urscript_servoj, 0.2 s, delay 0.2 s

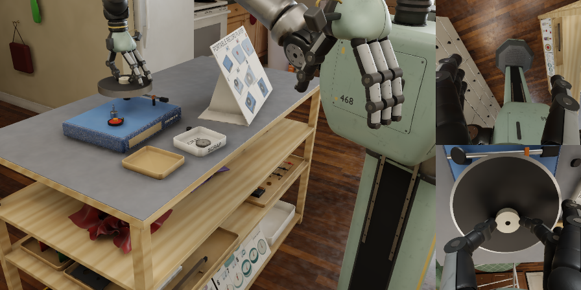R joints -22 127 -19 64 -66 52 -43, 371 -738 175, -3 5 -100, -48 88 5, 30, tips 0 -26 144, 23 82 144, 0 22 146, -23 79 145. L joints 160 24 -117 109 -77 61 -103, 395 115 379, 0 0 -100, 0 -100 0, 126, tips 0 76 145, 23 -74 147, 0 -74 147, -23 -74 147. Torso joints 693. Camera 860 457 573, -53 -72 -45, -82 58 3
servoj([-0.3895, 2.2127, -0.3389, 1.1168, -1.1437, 0.9042, -0.7496]) # right
rq_move(193) # right
set_thumb([0.000, -0.026, 0.144]) # right
set_index([0.023, 0.082, 0.144]) # right
set_middle([0.000, 0.022, 0.146]) # right
set_ring([-0.023, 0.079, 0.145]) # right
servoj([2.8005, 0.4178, -2.0408, 1.9084, -1.3482, 1.0653, -1.8057]) # left
rq_move(0) # left
set_thumb([0.000, 0.076, 0.145]) # left
set_index([0.023, -0.074, 0.147]) # left
set_middle([0.000, -0.074, 0.147]) # left
set_ring([-0.023, -0.074, 0.147]) # left
set_torso([0.693])

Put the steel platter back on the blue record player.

servoj([-0.5479, 2.2358, -0.1828, 1.0963, -1.0884, 0.8999, -0.6234]) # right
rq_move(223) # right
set_thumb([0.000, -0.001, 0.134]) # right
set_middle([0.000, -0.015, 0.127]) # right
servoj([2.8019, 0.4195, -2.0379, 1.9114, -1.3482, 1.0664, -1.8022]) # left
